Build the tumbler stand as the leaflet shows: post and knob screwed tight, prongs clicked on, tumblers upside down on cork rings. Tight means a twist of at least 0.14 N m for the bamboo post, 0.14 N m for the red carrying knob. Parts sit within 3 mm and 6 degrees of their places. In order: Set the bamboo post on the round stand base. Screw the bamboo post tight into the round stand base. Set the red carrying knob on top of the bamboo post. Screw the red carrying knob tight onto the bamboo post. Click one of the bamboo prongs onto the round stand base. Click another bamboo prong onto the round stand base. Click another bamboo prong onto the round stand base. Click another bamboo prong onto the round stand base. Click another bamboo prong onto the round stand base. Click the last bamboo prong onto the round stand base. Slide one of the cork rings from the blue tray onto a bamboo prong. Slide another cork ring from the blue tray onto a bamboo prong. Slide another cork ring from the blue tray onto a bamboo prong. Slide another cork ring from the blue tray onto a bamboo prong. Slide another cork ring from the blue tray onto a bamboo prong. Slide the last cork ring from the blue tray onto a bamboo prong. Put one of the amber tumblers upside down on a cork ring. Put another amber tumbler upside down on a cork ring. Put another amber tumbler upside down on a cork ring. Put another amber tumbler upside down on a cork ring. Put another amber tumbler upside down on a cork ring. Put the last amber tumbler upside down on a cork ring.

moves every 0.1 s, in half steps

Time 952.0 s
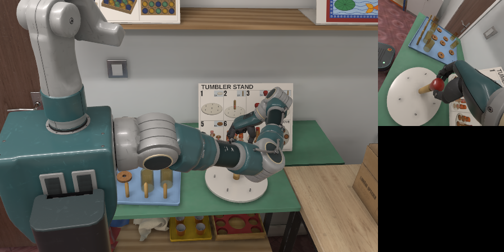C535 R552699512500600500403500525031t516522624i524568626m506568625r490543556l478542551e551654433

R498510494
hold
R497500497
hold
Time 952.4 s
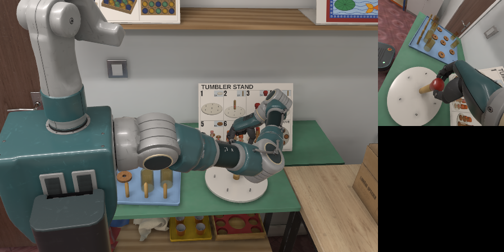C535 R552700512500600500403500525031t516522624i524568626m506568625r490543556l478542551e550655433

R497498497t500518496i498489497
hold
hold
R499500496
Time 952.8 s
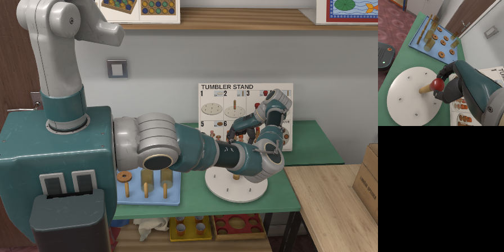C535 R552701512500600500403500525031t515522624i524568626m506568625r490543556l478542551e550655433

R499502496
R497504497
R497502497500506500500
R499500498502530499500
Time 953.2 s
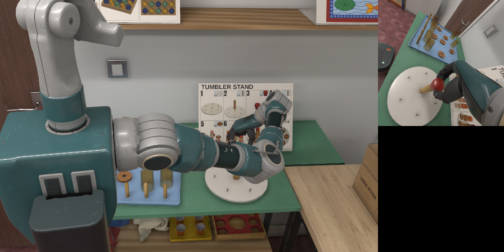C535 R552701512500600500404500528031t515522624i524567626m506568625r490543556l478542551e550655432

R501500497501560497500
R501500496499590498500
R501500496499610498500e511530405
R501500496501614497500
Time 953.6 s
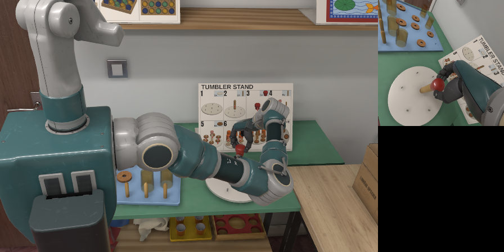C535 R553701512500600500441500581031t514522624i524567626m506568625r490543556l478542551e554659417

R501500496501612496500e493532431
R499500496501610496500t502517496i498490497m500494498
R499500496501608496500e473540478
R499500496499610498500
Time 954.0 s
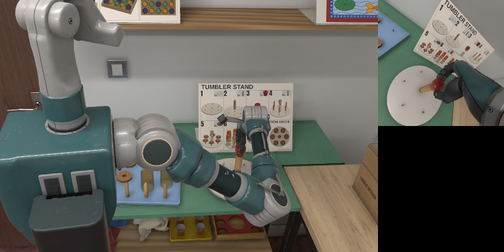C535 R553701512500600500514500599031t514522624i524568626m506569625r490543556l478542551e551666406

R499500496499616498500
R499500496499620496500t503519496i498488497m500492498
R499500496499620496500t503520495
R498500494499620496500
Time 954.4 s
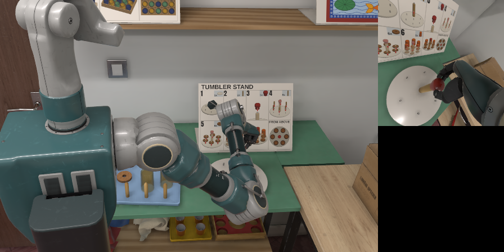C535 R553701512499600500583500556031t515522624i523568626m506568625r490543556l478542551e541676415

R498500494499618496500
R498500494499608496500t501519495
R496498495499592496500
R496498495497562499500
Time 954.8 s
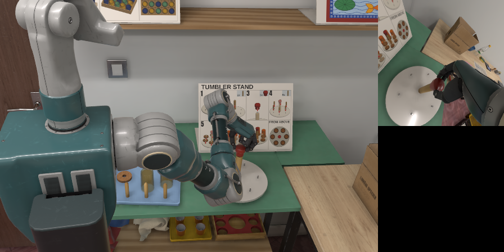C535 R553701511500600500599500487031t515523624i523568626m506569625r490543556l478542551e527680432

R497498497497528499500t501518496m500493498
hold
R498498494500500500500
Rt501517496i499489497
Rt501516496
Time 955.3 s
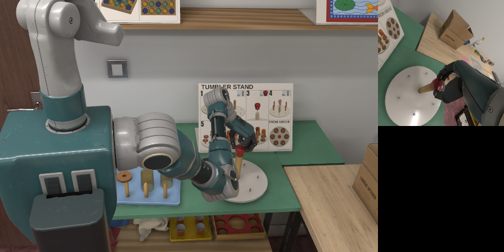C535 R553701511500600500598500480032t515522624i524568626m507569626r490543556l478542551e525680436

Rt501515496m500493498
Rt500507499i499495499m500497499
Rt499500500i499500500m499500500
Rt500499500i499501500m500501500
Rt500499500i500502500m500502500
R497498497500480500500t500498500i500502500m500502500
R497496499501452502500t500497500i500503500m500503500
R497496499501422502500t500495500i500507500m500506500r500499502l500499501
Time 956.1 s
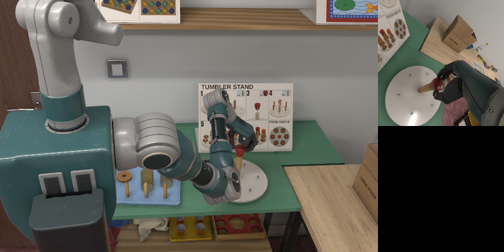C535 R553701511500600500600500496038t515519625i524572626m506572626r490543556l478542551e527680432

R499498498499400503500t500497500i500506499r500498506l501498505
R499498496499388503500i500503500r500498505l500499504e571478407
R499496496501384504500r500497505l500499503
R497496499501382504500i500499500r500498504l501498503
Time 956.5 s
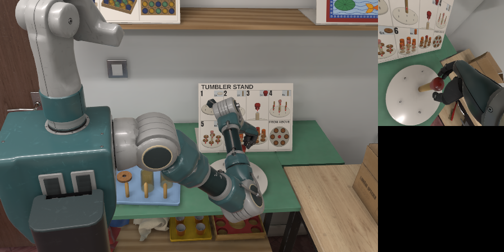C535 R553701511500600499576501565046t515516625i524577626m506577626r490540561l478540555e540676415

R497498499501382504500
R499498498501386504500l501499503
R499496498501392504500r500501501
R500496500502394506500r500501501
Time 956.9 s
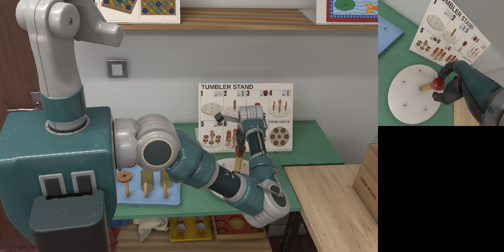C535 R553701511501600498506502600045t515516625i524577626m506577626r490539564l479538558e551666406

R500496500502394506500r500501501l500501501
R500496500504392505500r500501501
R499496498501390504500e501472576
R499496498501388504500
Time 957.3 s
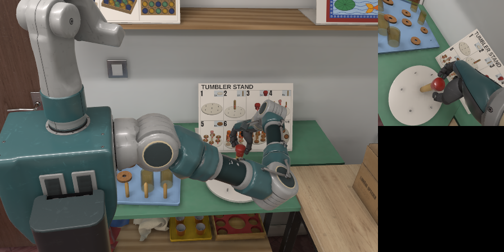C535 R553701511501600499435501576045t515516625i524577626m506577626r490540566l479539559e555658415

R498496501501392504500
R499498498501398504500
R499498496499408503500
R497496497499420503500
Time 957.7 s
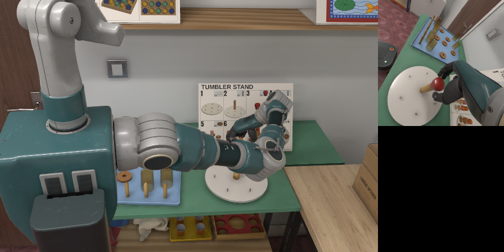C535 R553702512500600500401500514045t515516625i524577626m506577626r490541566l479539559e550653435

R497494497500450500500
R496496495500480500500
hold
hold
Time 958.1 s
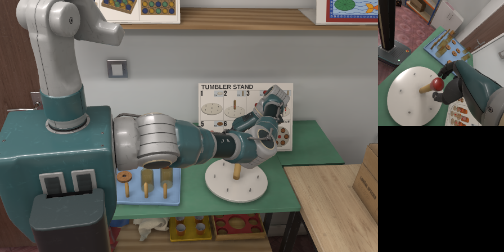C535 R553701512500600500400500491045t515516625i524577626m506577626r490541566l479539559e547651442

hold
hold
hold
hold
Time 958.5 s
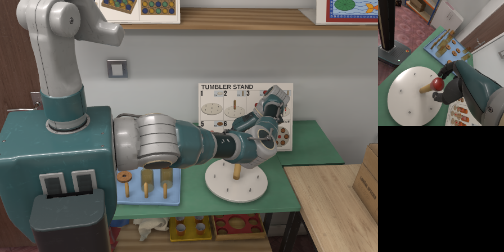C535 R553701512500600500400500492045t515516625i524577626m506577626r490541566l479539559e547651443

hold
hold
Re487510511
Re479518514
Re476520517
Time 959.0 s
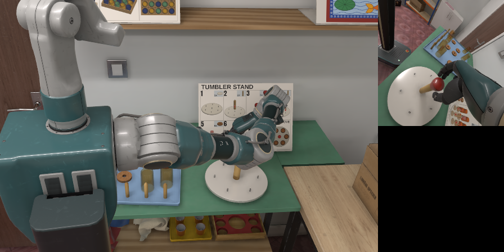C535 R553701512500600500400500492045t515516625i524577626m506577626r490541566l479539559e545653443

Re476518517
Re478514516
hold
hold
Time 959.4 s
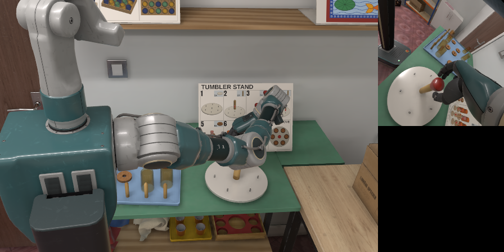C535 R553701512500600500400500492045t515516625i524577626m506577626r490541566l479539559e541657445

hold
Rt500503500i500497500m500496500
R496500495t500509500i500495500m500494500
Rt500505500i500495500
Rt500505500i500494500m500494500
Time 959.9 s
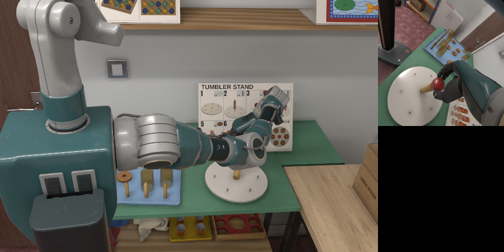C535 R553702512500600500400500492035t515522625i524572626m506572626r490541566l479539559e542657445

Rt500499500i500494500m500495500
R499498496500504500500t501510498i499496499m500495498r500500499l500500499
R499498496500528500500t502521494i499492497m500492496r500500497l500500497
R499500496501558497500t502529491i498489497m499488495l501500497
